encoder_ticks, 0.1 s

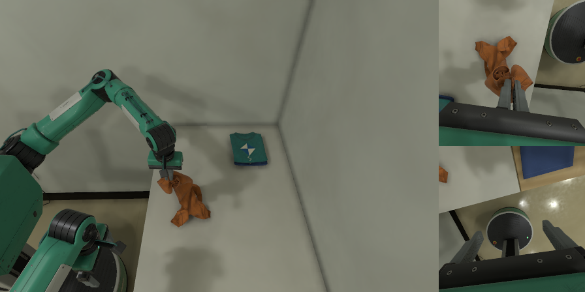R joints 114 35 -88 110 -66 98 -104, 488 -115 268, 0 0 -100, 0 -100 0, 110. L joints 121 34 -110 88 115 -90 -41, 625 192 255, 0 1 -100, -100 0 0, 5. Torso joints 524. Base. Camera 799 -352 1018, 1 68 -73, 100 3 4
3343,2451,1042,3298,1292,3159,868,110,3430,2435,798,3049,3357,1020,1585,5,524,0,0,2048

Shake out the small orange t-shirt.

3343,2451,1041,3298,1291,3158,868,110,3455,2421,813,3008,3378,977,1567,4,525,0,0,2048
